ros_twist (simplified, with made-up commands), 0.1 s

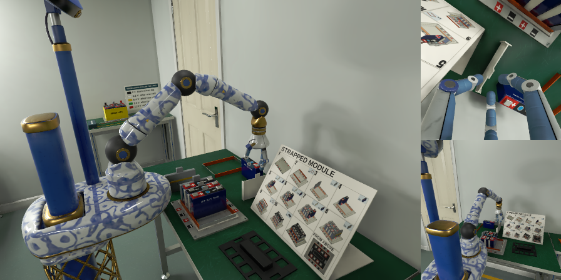R 605 -89 154, -2 0 -100, 2 100 0, 32, tips 0 -24 147, 21 12 146, -21 12 146. Base. Camera -28 -965 665, 40 85 -34, 90 -44 -6

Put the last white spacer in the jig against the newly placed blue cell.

twist: {linear: {x: 0.002, y: -0.002, z: -0.009}, angular: {x: 0.00, y: 0.00, z: 0.00}}
gripper: {position: 0.033}
thumb: {thumb_x: 0.000, thumb_y: 0.000, thumb_z: 0.000}
index: {index_x: 0.000, index_y: 0.000, index_z: 0.000}
middle: {middle_x: 0.000, middle_y: 0.000, middle_z: 0.000}
cmd_vel: {linear: {x: 0.000, y: 0.000}, angular: {z: 0.00}}
